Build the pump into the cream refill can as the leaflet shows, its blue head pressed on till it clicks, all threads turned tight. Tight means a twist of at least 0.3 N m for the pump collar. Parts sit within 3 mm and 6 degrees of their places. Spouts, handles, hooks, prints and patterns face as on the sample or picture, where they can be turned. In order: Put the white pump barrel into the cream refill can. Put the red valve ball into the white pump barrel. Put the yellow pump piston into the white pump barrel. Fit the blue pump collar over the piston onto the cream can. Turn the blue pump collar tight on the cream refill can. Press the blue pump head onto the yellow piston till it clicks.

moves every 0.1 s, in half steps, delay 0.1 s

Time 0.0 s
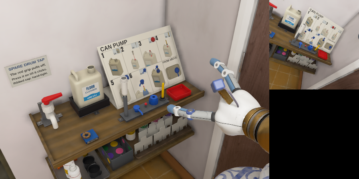C536 R535592366462530588591494541142t500418647i571541647m429541647e637556329

hold
B502500500
B508500500
B516500500
B523500500
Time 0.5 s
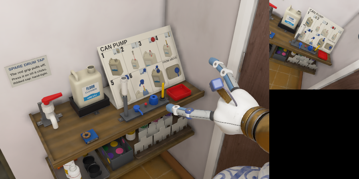C536 R534592367462529588591494541142t500418647i571541647m429541647e636556330

B530500500
B537500500
B543500501
B547500501
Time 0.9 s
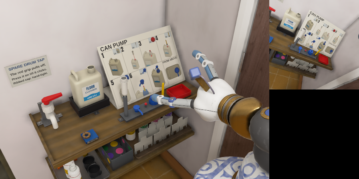C536 R526592378462529588591494541142t500418647i571541647m429541647e629556339

B549500500
B551500500
B553500500
B552500501
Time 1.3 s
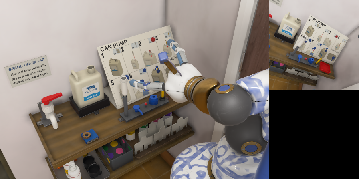C536 R512592394462530588591494541142t500418647i571541647m429541647e616556355

B550500501
B546500500
B541500500
B537500500
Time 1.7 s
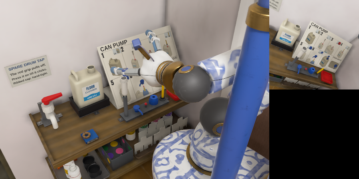C536 R499592410462530588591494541142t500418647i571541647m429541647e602556372

B530500500
B523500500
B515500500
B508500500
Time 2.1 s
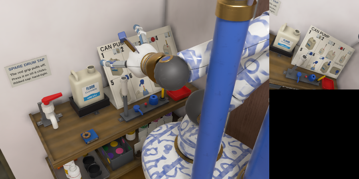C536 R491592420462530588591494541142t500418647i571541647m429541647e594556382

hold
hold
hold
hold
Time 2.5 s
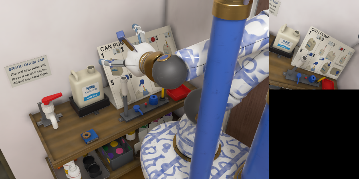C536 R491592420462529588591494541142t500418647i571541647m429541647e593556384

R500486500
R500470500
R500452500
R500442500t500503500i498499500m502499500
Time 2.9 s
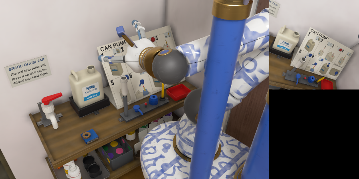C536 R491588420462530588591494541142t500418647i571541647m429541647e593556384

R500444500t500508500i493496500m507496500
R500458504501498497500t500512500i490494500m510494500
R498488516501488491500t500511500i491495500m509495500
R497512525502478484500t500508500i491495500m509495500
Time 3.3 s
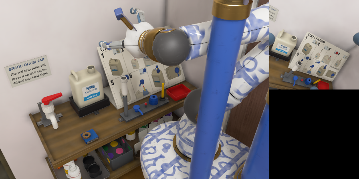C536 R491578421462530587591494542132t500426647i564537647m436537647e595557385

R498522529503474480500t500506500i491495500m509495500
R497522529502472478500t500505500i491495500m509495500
R496520527502470478500t500505500i491495500m509495500
R498520527502470478500t500506500i491495500m509495500
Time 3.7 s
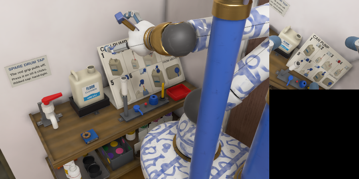C536 R490582427450536579578479559106t500437647i552530647m448530647e601560393

R498520522502470478500t500507500i491494500m509494500
R495518521502470478500t500508500i490494500m510494500
R496516523501470476500t500508500i490494500m510494500
R498514522501470476500t500508500i490494500m510494500
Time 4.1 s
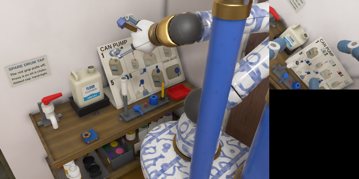C536 R489586432440544567559467574084t500445647i541524647m459524647e606566403

R497514520502470478500t500508500i489494500m511494500
R497514519502470478500t500509500i489494500m511494500
R497514520501470476500t500512499i490494499m510494499
R497514520503470475500t500512499i495497499m505497499
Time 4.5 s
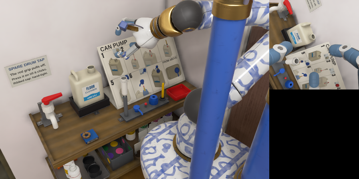C536 R488590436435554554535458584058t500455647i529517647m471517647e608570416

R497512519504470477500t500512500i496498500m504498500
R497512519502470478500t500505500i499500500m501500500
R497512519502472478500t500507498i487493496m513493496
R497514519504472477500t500502500i499500500m501500500
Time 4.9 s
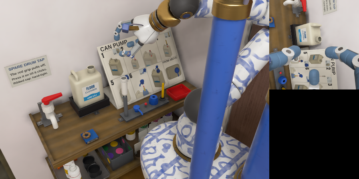C536 R488593439435564540508453588043t500468647i524514647m476514647e606574427

R497514519503470475500t500504500i496498499m504498499
R497512519501470476500t500512497i489493495m511493495
R497512519502470478500t500502501i504502501m496502501
R496512517502472478500t500499501
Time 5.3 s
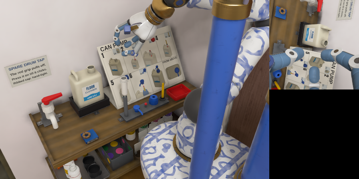C536 R487596443439575528481452586022t500477645i515509643m485509643e602576438

R495512519504472477500
R495514519503470475500
R494514517501470476500
R495514519502470478500
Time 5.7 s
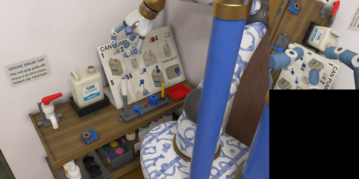C536 R486599446447583518458456579038t500473646i523514646m477514646e595577446

R495514519504470477500
R495514519504472477500
R494514517502472478500e456498530
R495514519502470478500e454500531
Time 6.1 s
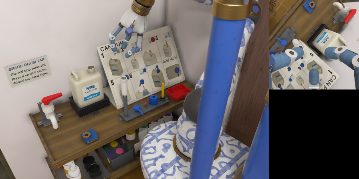C536 R486602450459591509435464567039t500473647i524514646m476514646e586576452

R494516522504470477500e454498525
R494516522504470477500
R493516520504472477500
R494518522504472477500
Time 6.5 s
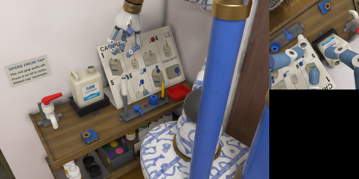C536 R485606455475597502415477547039t500473647i524514646m476514646e577576458

R492520524504470477500
R493522526502470478500
R492524529502472478500
R491526527503474480500
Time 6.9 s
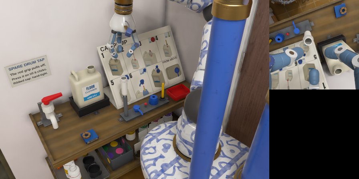C536 R484611460492600500404492527039t500473647i524514646m476514646e567576462

R495530519503482486500
R497536510
R501552502
R500564500
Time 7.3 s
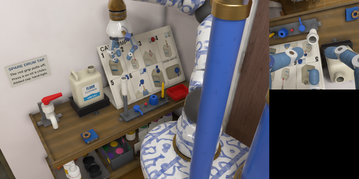C536 R483618464500600501401500517039t500473647i524514646m476514646e561578465

R500556500
R500540500
R499518498
hold
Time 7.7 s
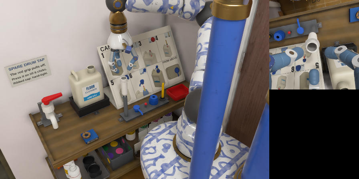C536 R483629464500600501401500517039t500473647i524514646m476514646e562582467

R500500500
hold
R500502500
R503512501
R506528504
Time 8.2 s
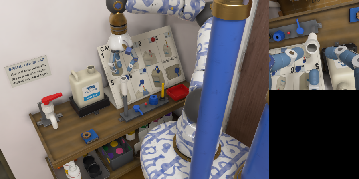C536 R483630464500600501402500517039t500473647i524514646m476514646e563582467

R506542504
R503550503
R501542502
R503528501e502520510
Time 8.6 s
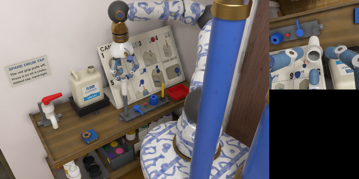C536 R484639464500600501402500517039t500473647i524514646m476514646e564586469

R502514499e501514508
Re499504503
hold
Rt500503500i498499500m502499500
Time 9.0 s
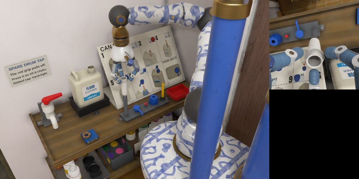C536 R485642465500600501401500517039t500473647i524514646m476514646e565588470

R500500500t500505500i496498500m504498500
Rt500505500
Rt500505500i496498500m504498500
Rt500505500i496497500m504497500
Rt500505500i496497500m504497500
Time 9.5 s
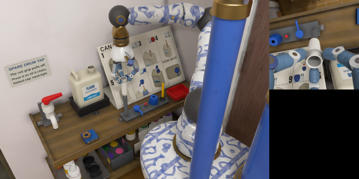C536 R485642464500600501401500517030t500478647i520512647m480512647e565588470

Rt500505500i496497500m504497500
Rt500505500i496498500m504498500
Rt500503499i496498498m504498498
Rt500506496i491495495m509495495
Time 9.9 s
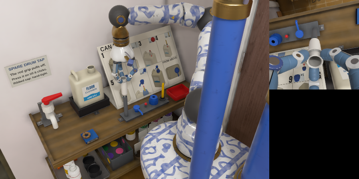C536 R485641464500600501401500517022t500483647i517510647m483510647e565588470

Rt500510494i486492492m514492492
hold
hold
Rm513492493
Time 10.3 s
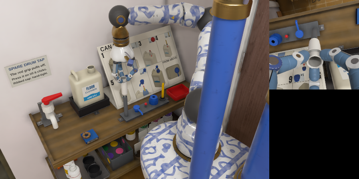C536 R484642465500600501401500517020t500483646i517509646m484510646e565588470

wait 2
R500486500
R500468500
R500448500
R500430500
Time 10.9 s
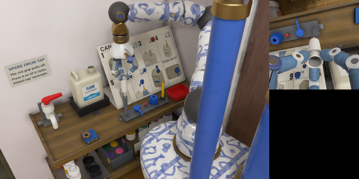C536 R484637465500600501402500517020t500483646i517509646m484510646e564587470

R500408500
R500396500
R500400500
R500412500
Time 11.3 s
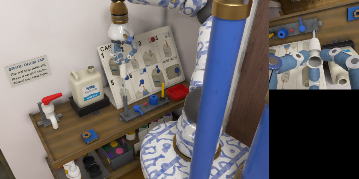C536 R484617465500600501402499517020t500483646i517509646m484510646e563579465

R498436501
R493454505501500502500
R479462513507500508500
R465460520514500514500
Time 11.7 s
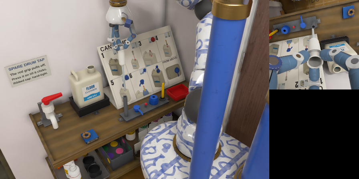C536 R483605465498600501402498517020t500484646i517509646m484510646e559574462

R454458525520502522500t500509496i486494493m513491493
R450458531524502527500
R447462534526502528500
R444470533523502525500
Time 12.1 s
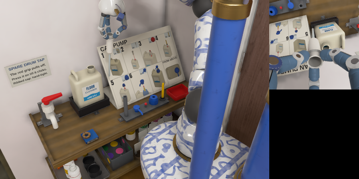C536 R473596471483597516403480517020t500483646i516509646m484509646e557571460

R453482527516502519500
R467494520511500513500
R483500511
hold
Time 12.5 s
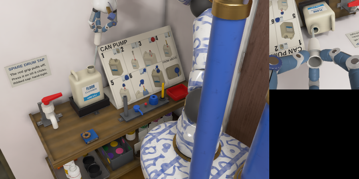C536 R464592477472592527406468514020t500483646i516509646m484509646e555570459

R498500501
hold
R498502501
R497512503501500504500
R493524509e503518514
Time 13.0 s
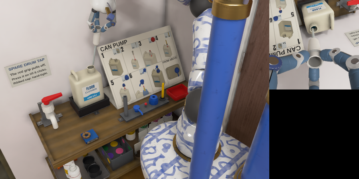C536 R463593477471592527407467514020t500483646i516509646m484509646e555570460

R483532517498500501500
R471536524493500494500
R461540537486500486500
R452540547481498479500e394560542
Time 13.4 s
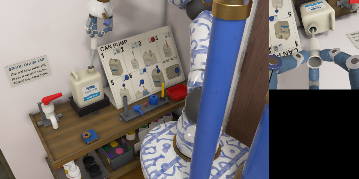C536 R459600482473593524406469515020t500483646i516509646m484509646e552573463

R454542546481500479500e358628565
R471538529487502484500e385618545
R491522510e448558516
hold
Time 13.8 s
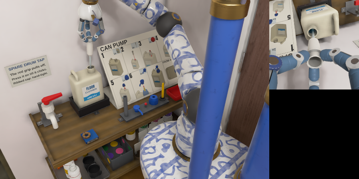C536 R452608489485598512403483518020t500483646i516509646m484509646e528592472

hold
hold
R494502502497508497500e495490493
R488508507491516495500e484480487
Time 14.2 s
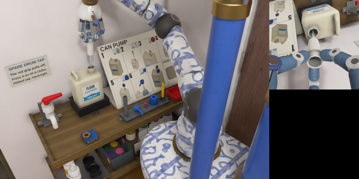C536 R452608489486598513403483519020t500483646i516509646m484509646e527593472

R484518513488522492500e478478483
R484526515487526490500e476484484
R486532514490530491500e473488487
R485534512493530492500e479492489
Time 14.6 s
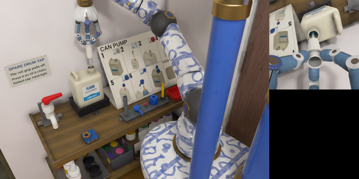C536 R449612491493600507407491536020t500483646i516509646m484509646e523589469

R490536508495526493500e491496493
R495538504497520497500e504496500
R500540500497512499500e514496503
R500538500e517496504
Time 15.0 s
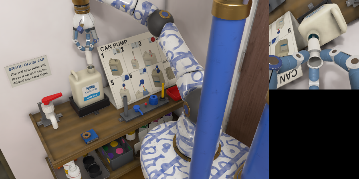C536 R448620493498600504415496552020t500483646i516509646m484509646e520588468

R499536498e513502506
R499534498
R502540499
R502546499
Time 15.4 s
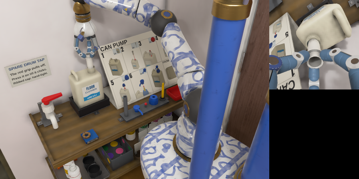C536 R447628493498600504415497553020t500483646i516509646m484509646e523589469

R500550500
R500546500t500508497i485494493m514492492e510510509
R500536500e510500503
R499522498e506492498
